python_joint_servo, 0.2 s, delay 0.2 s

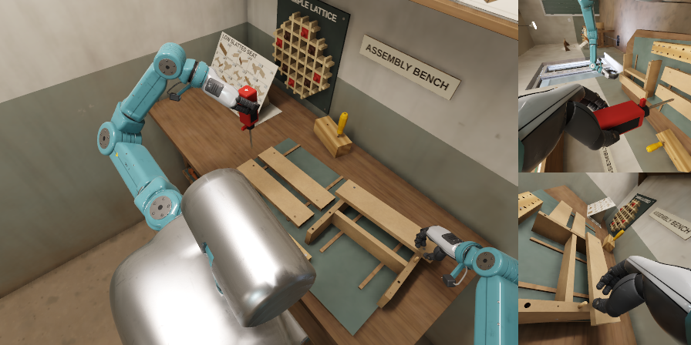R joints 78 37 -62 75 95 -63 -36, 604 -155 160, 8 12 -99, 43 89 14, 16, tips 15 31 124, 24 62 125, 6 63 125. L joints 119 96 -61 115 124 -76 -73, 379 382 451, 79 5 -62, -7 100 0, 36, tips 16 -21 124, 24 -72 126, 6 -71 125. Torso joints 314. Base. Camera -1 -179 959, 38 51 -77, 80 -60 0
right.servo_j([1.360, 0.644, -1.078, 1.306, 1.656, -1.096, -0.631])
right.gripper.move(0.016)
right.move_thumb(0.015, 0.031, 0.124)
right.move_index(0.024, 0.062, 0.125)
right.move_middle(0.006, 0.063, 0.125)
left.servo_j([2.076, 1.668, -1.067, 1.998, 2.171, -1.329, -1.267])
left.gripper.move(0.036)
left.move_thumb(0.016, -0.021, 0.124)
left.move_index(0.024, -0.072, 0.126)
left.move_middle(0.006, -0.071, 0.125)
torso.move(0.314)
base.move(0.000, 0.000, 0.000)

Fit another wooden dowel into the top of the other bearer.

right.servo_j([1.428, 0.652, -1.155, 1.601, 1.549, -1.093, -0.287])
right.gripper.move(0.017)
right.move_index(0.024, 0.063, 0.125)
left.servo_j([2.075, 1.670, -1.068, 2.000, 2.171, -1.327, -1.268])
left.gripper.move(0.020)
left.move_thumb(0.020, -0.057, 0.111)
left.move_index(0.021, -0.052, 0.120)
left.move_middle(0.006, -0.053, 0.118)
torso.move(0.316)
base.move(0.000, 0.000, 0.001)
